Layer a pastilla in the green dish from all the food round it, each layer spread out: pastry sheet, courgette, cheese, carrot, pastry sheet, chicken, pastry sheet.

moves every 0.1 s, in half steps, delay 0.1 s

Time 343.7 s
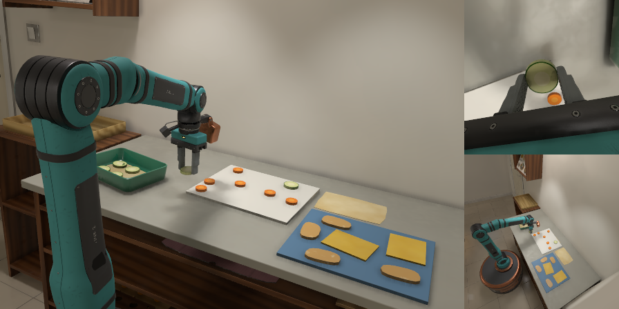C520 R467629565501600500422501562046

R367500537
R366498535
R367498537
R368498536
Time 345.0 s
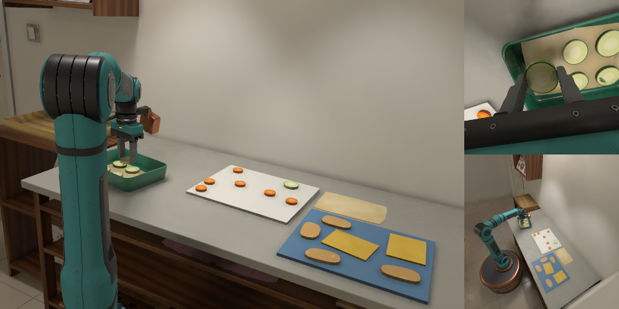C520 R419630579500600500422500562046

R501498497
R503498496
hold
hold
R501498497
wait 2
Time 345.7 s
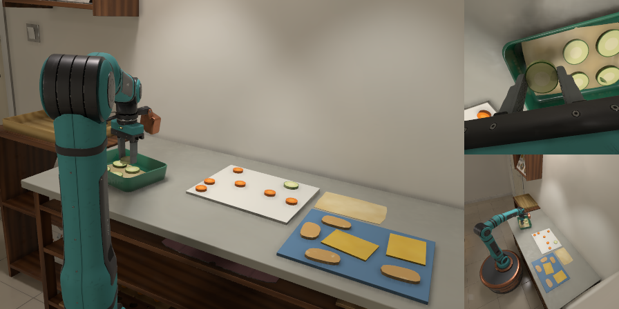C520 R419630579500600500422500562046

R502524499
R500552500
R500576500
R500580500
R502570499
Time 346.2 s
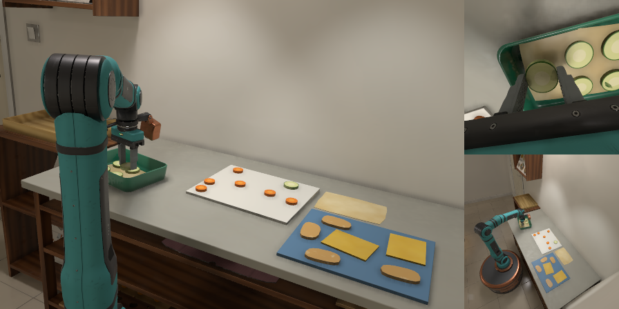C520 R419637579500600500422500562046

R502556499
R501536497
R501522497500500500511
hold
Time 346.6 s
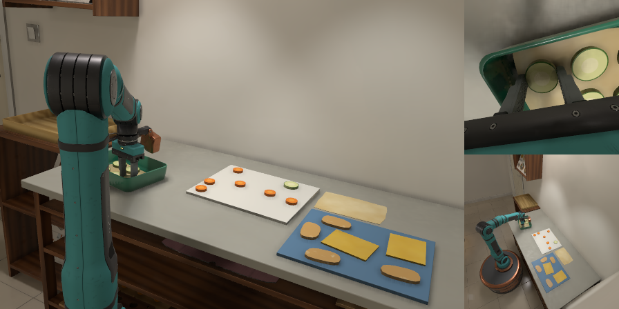C520 R419648580500600500422500562046

hold
R499498498
hold
hold
R501470497
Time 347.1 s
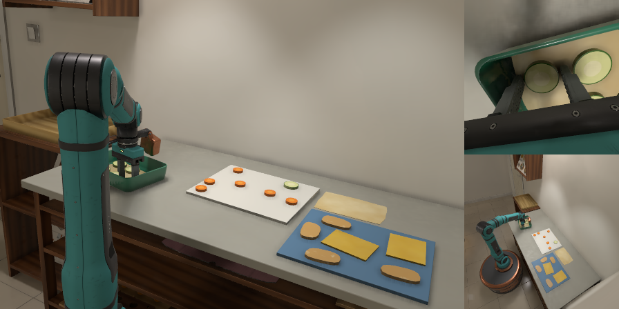C520 R419649580500600500422500562057

R504440498500500500503
R518408500
R538398501
R574416506
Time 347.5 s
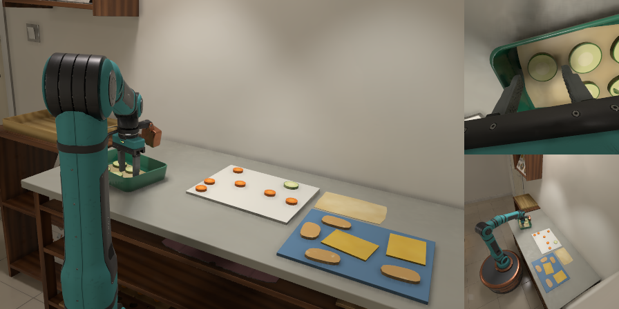C520 R422637580500600500422500562060

R605446508
R625476509
R632492510500500500503
R636500509
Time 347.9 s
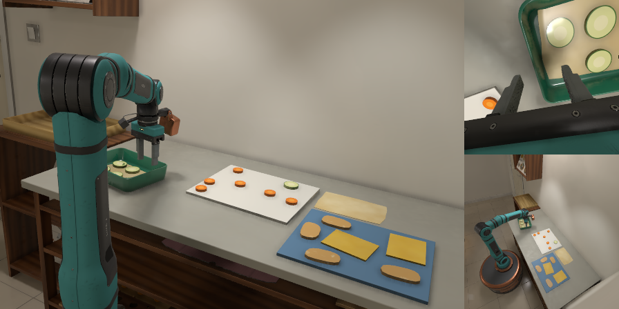C520 R438630581500600500422500562061

R637502510
R637504510
R637504510499498498503
R639504509
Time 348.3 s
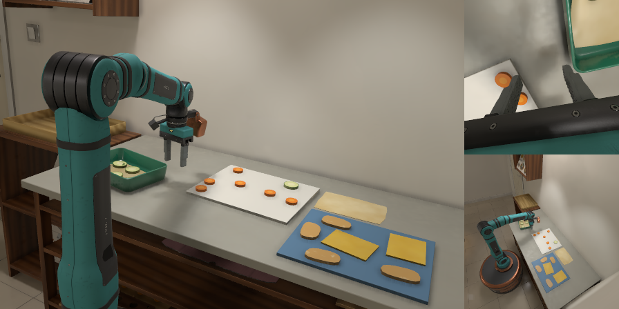C520 R463631583499600500422499562066

R639504511
R639504509
R638504512
R637504510
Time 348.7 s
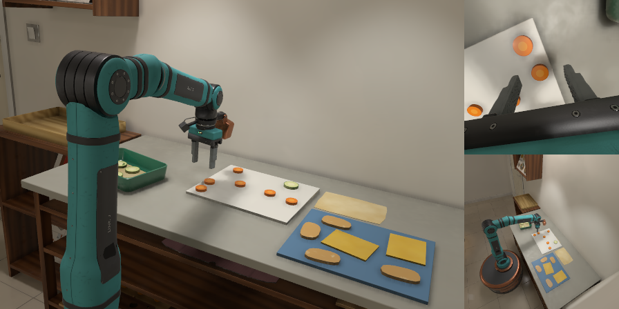C520 R484631585499600500421499562066

R637504510
R637504510
R637504510
R638504512
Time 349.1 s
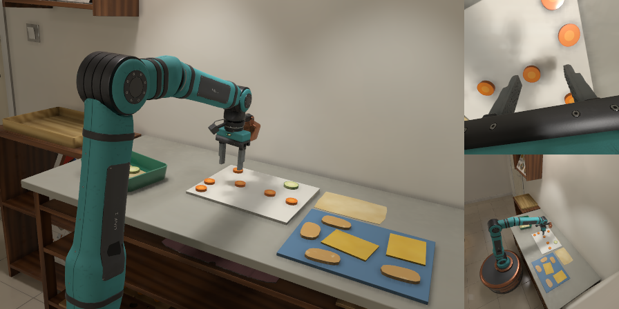C520 R510632587499600500421499562066

R637504510
R637504510
R635504511
R635504511
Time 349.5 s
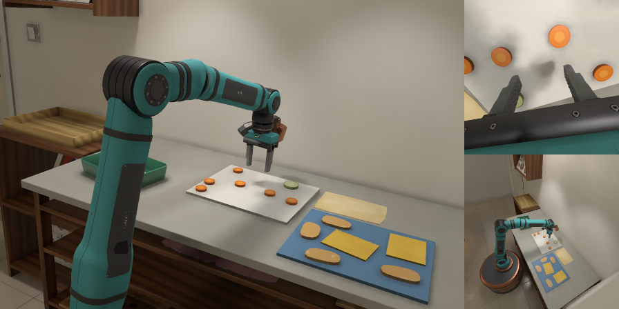C520 R530633589499600500421500562066

R633504512
R618502509
R595502507
R560500504
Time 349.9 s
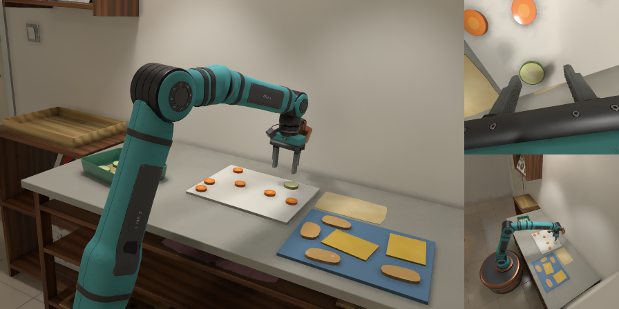C520 R552634590499600500421500562066

hold
hold
hold
hold
hold
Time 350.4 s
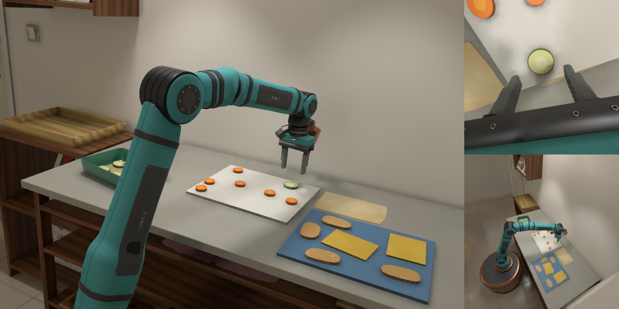C520 R558634591500600500421500562066

hold
R496496500
hold
R496496500
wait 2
R496528496
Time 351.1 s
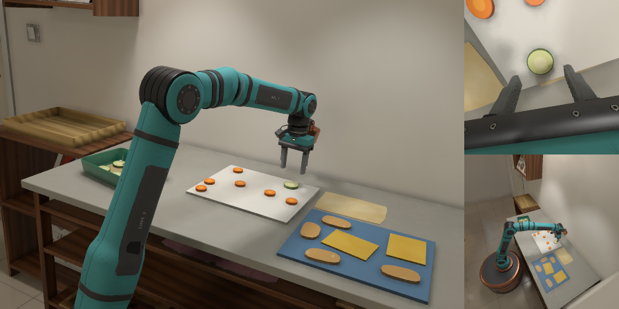C520 R558634591500600500421500561066

R496558493502500499500
R497574495
R498564496
R497542499
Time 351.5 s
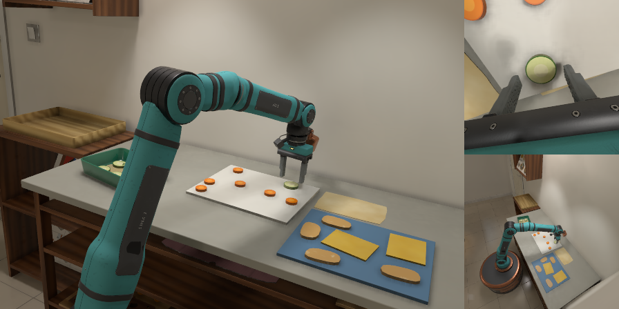C520 R558643590500600500421500561066

R496524497
R497510499
hold
hold
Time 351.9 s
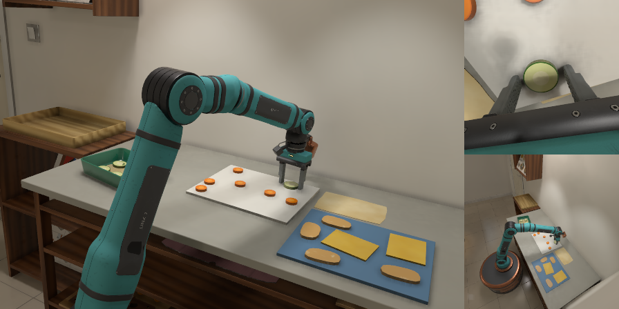C520 R557648590500600500421500561066

R497496499500500500479
hold
hold
R499498498500500500497
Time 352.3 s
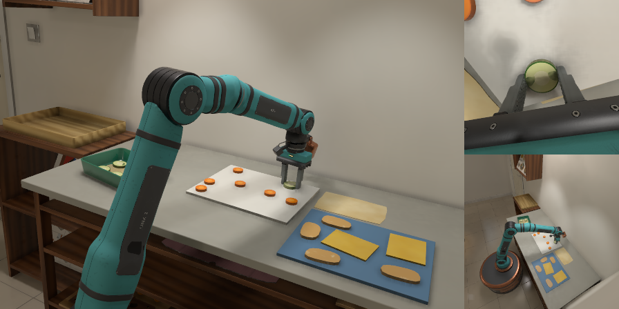C520 R557648590500600500421500561046

hold
hold
hold
R497496499500500500522
R497494499
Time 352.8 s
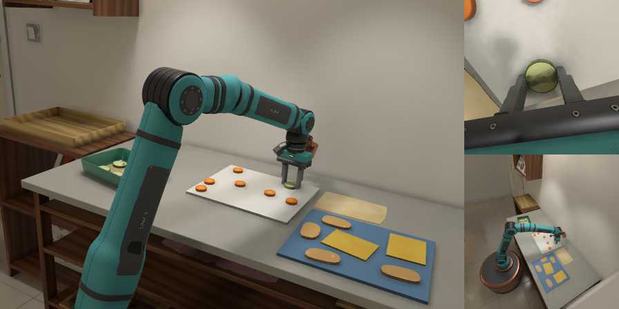C520 R558648590500600500421500561045

R497478499
R497456499
R499430498
R500416500
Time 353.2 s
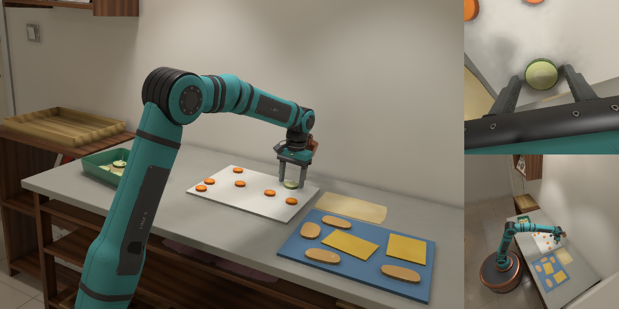C520 R558645590500600500421500561067

R500416500
R497428499
R497454499
R497476499
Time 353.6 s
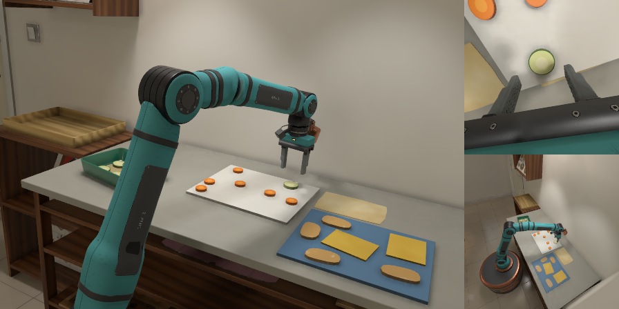C520 R558631590500600500421500561067

hold
hold
R497520499499500498500
R497546499
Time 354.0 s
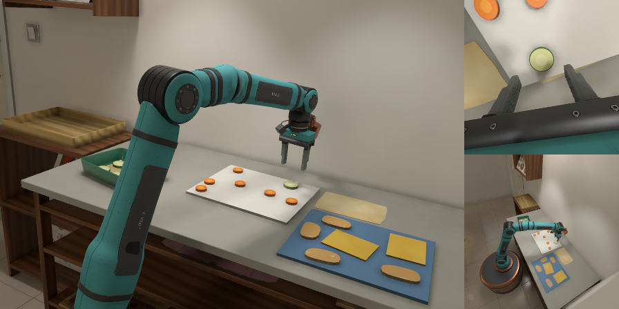C520 R558630590500600500421500561067

R497570499
R497576499
R496566497
R496552497
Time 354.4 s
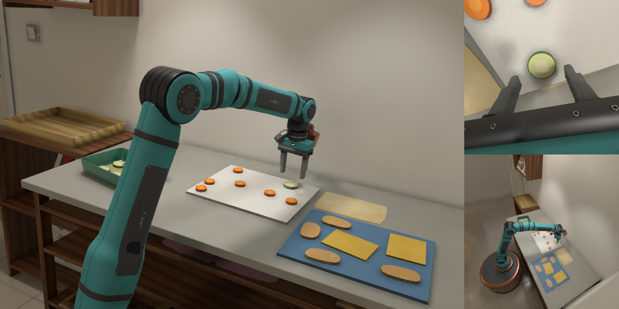C520 R558639590500600500421500561067

R497534499
R497520499
hold
hold
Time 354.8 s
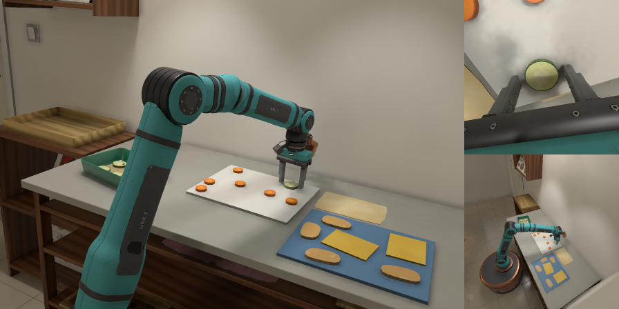C520 R558647590500600500421500561067

R499498498
R499498498500500500477
hold
hold
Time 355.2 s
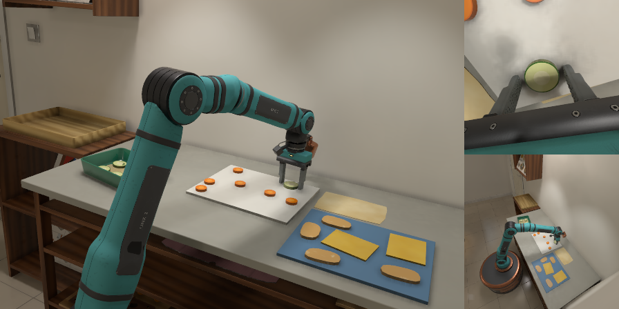C520 R558648590500600500421500561046

hold
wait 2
R496470500
R488442499
R467414501
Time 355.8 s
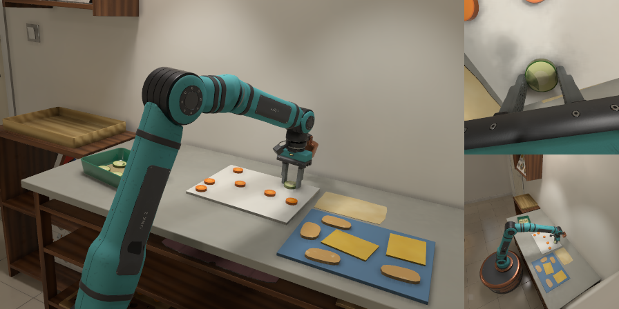C520 R558646590500600500421500561046

R443404502
R412420503
R389444501
R372472503
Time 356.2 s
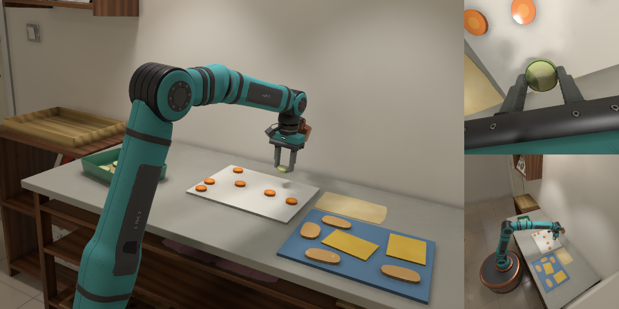C520 R547632591500600500421500561046

R368488503500502500500
R366496504
R365498502
R365498502
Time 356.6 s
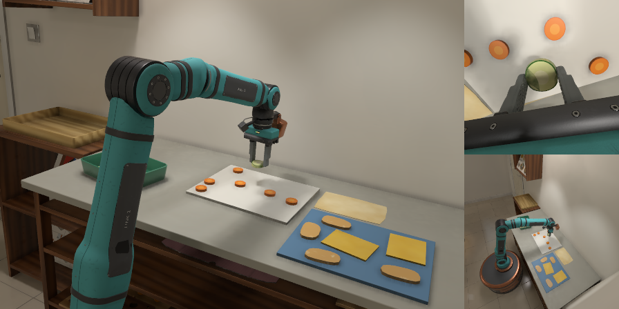C520 R525630592501600500422501562046

R365496502
R365498502
R365498502
R366498504
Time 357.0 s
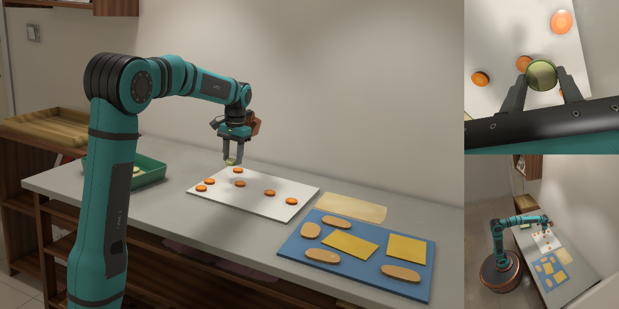C520 R503630593501600500422501562046

R366498504
R366498504
R365498502
R365498502
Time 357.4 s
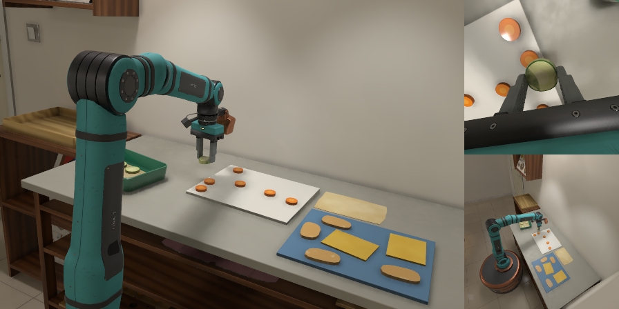C520 R480630594501600500422501562046

R367498501
R368498503
R368498503
R365498502
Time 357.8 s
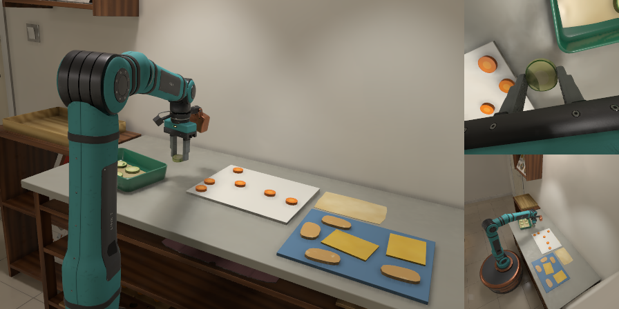C520 R457630594501600500422501562046

R368498503
R383498502
R405498502
R440498501
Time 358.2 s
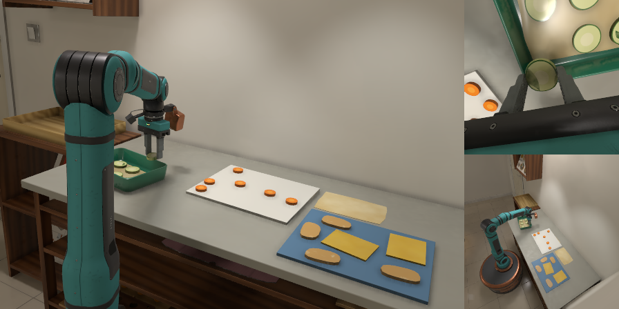C520 R436630595501600500422501562046

hold
R491496500501502502500
R499496498
hold
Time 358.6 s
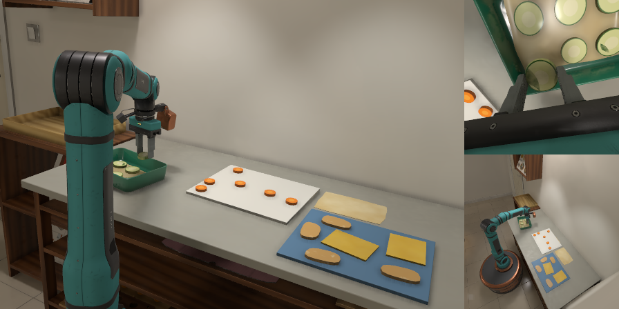C520 R430630596501600500422501563046

hold
hold
hold
R503498496
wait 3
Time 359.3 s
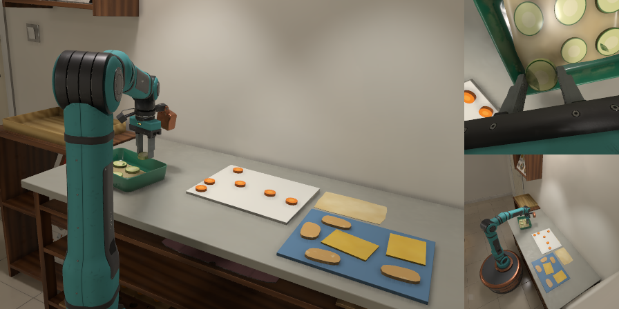C520 R430630595501600500422500563046

R503524496
R503550496501498502500
R502572495
R502578495
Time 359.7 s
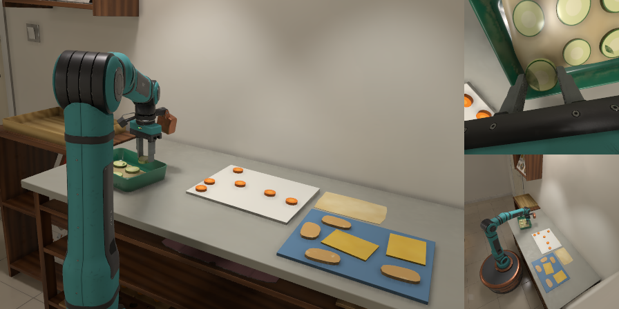C520 R431635595500600500422500562046

R500568496
R501554497
R501534497
R501520497500500500512
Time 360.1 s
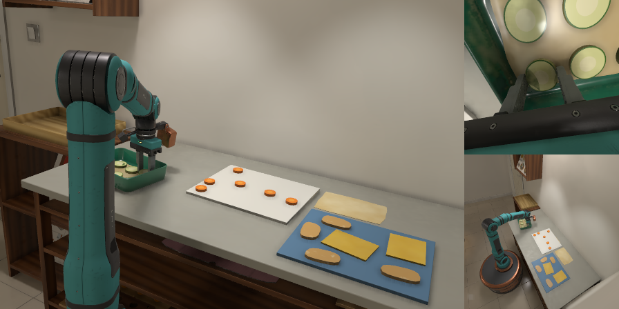C520 R431647595500600500422500562045

hold
hold
hold
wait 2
R499470498
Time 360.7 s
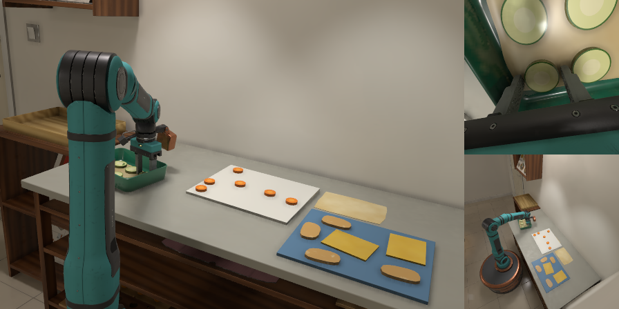C520 R431649595500600500422500562057

R501438497500500500509
R510400493502498499500
R526384485502496499513
R558400469500496500500
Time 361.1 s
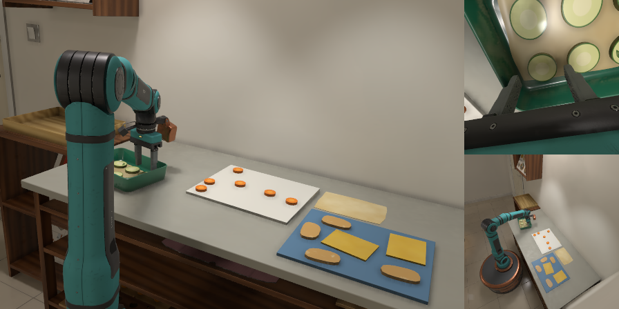C520 R431638594500600500421500562074

R591428453500496500508
R615462443500496500500
R625482436500496500508
R628494434500494500500
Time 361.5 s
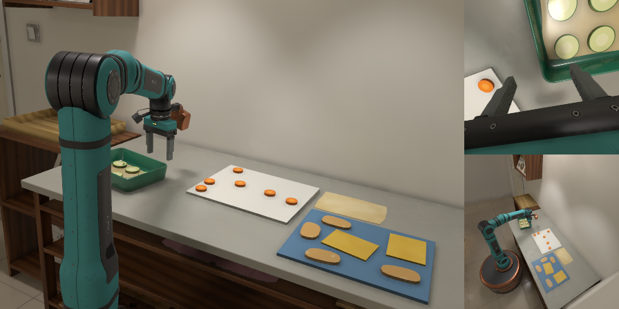C520 R446627587500600501420499560090

R630498433499494498509
R630500433
R631500435499496498508
R631500435499496498500
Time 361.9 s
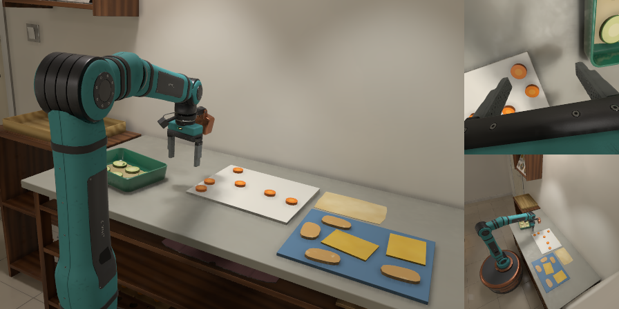C520 R471626575499600501418499557107

R630500433499496498500
R630498433499496498500
R630498433499496498500
R630500433499494498500
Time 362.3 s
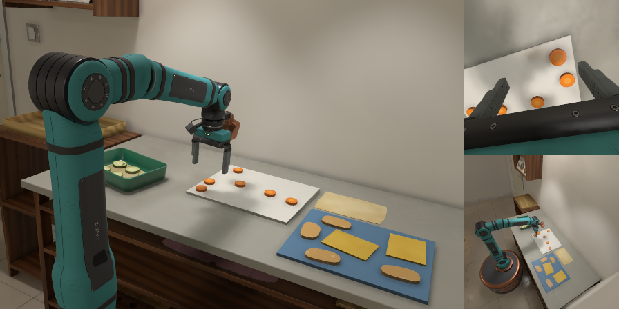C520 R490626565499600501417499555107

R630500433
R630500433499494498500
R630500433
R629500436498496496500
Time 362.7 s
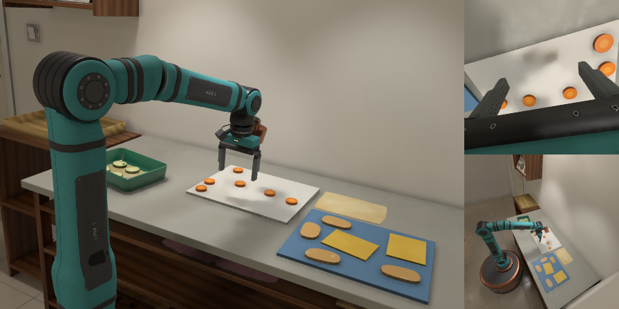C520 R515626553499600501415498553107

R629498436498496496500
R628498434499496498500
R630498433499494498500
R630498433
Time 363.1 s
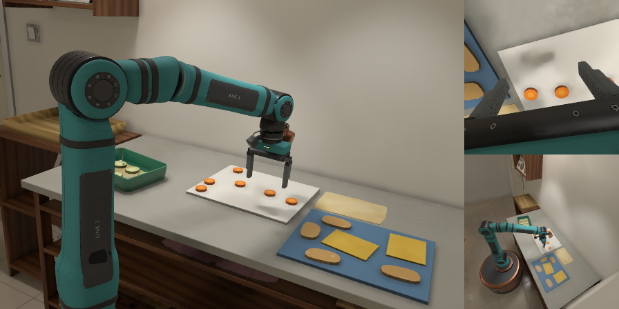C520 R534626543499600501414499551107

R630500433499494498500
R629500436
R629500436499496498500
R628498434499496498500
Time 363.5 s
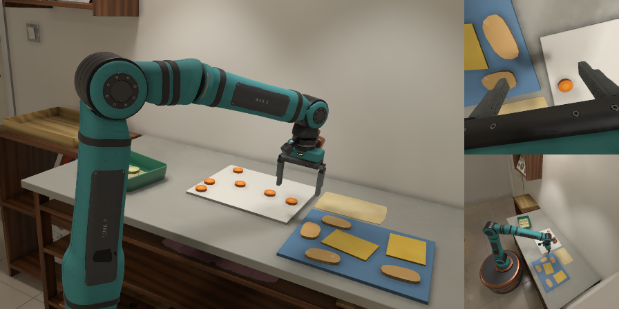C520 R558626531499600501412499548107

R630498433499496498500
R630498433499494498500
R631498435
R629498436498496496500
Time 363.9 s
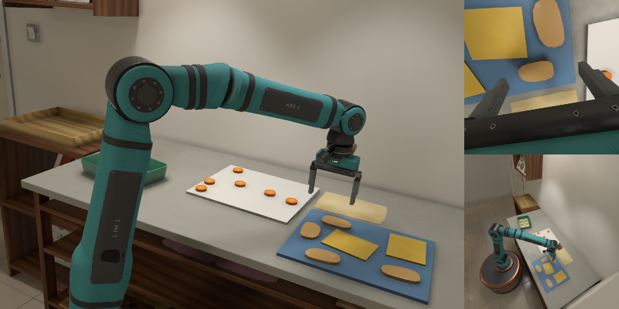C520 R577626521499600501411499546107

R628498434499496498500
R626498435499494498500
R626500435
R625510438499496498500
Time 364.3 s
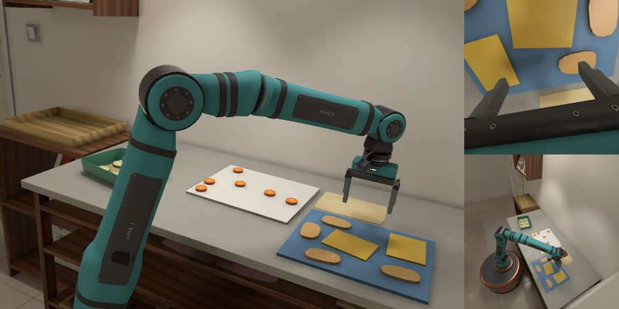C520 R602626508499600501410499543107

R621522438499496498500
R603534447499496498500
R578540459499496498500
R546528475
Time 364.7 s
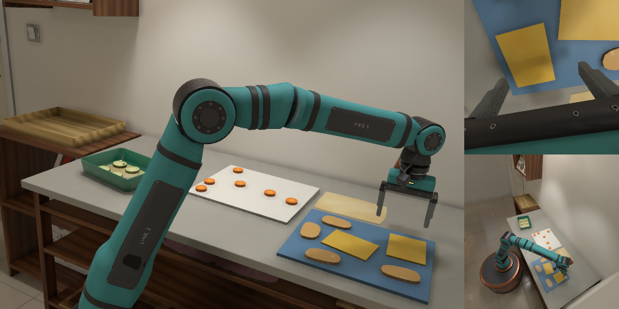C520 R619630500500600501409499542107

R521514488499498498500
hold
hold
hold
hold
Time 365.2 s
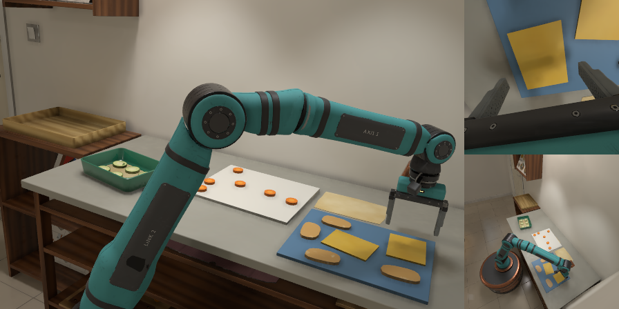C520 R624633498500600501409500541107

hold
R494496501
hold
hold
hold
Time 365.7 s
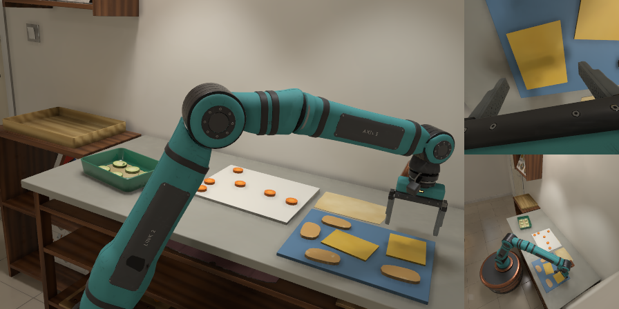C520 R623633498500600500409500541107

hold
R498518496
R498540496
R499558494498500501500
R498560496
